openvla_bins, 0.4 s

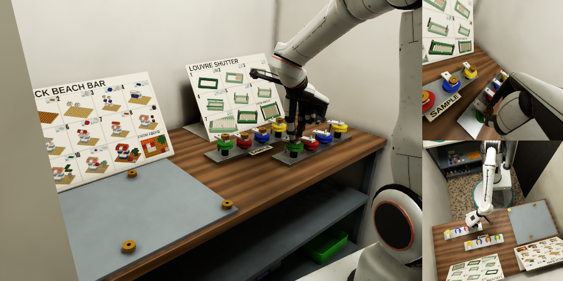R 274 -21 1047, 2 91 42, 66 -33 67, 10, tips 22 43 177, 22 86 179, 10 63 99, -14 59 88, -31 58 80. Base. Camera 1330, -1 -91 -41

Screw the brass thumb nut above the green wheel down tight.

128 128 128 128 128 128 24 116 129 128 139 127 128 128 128 128 128 128 128 128 128 128 128 128 128
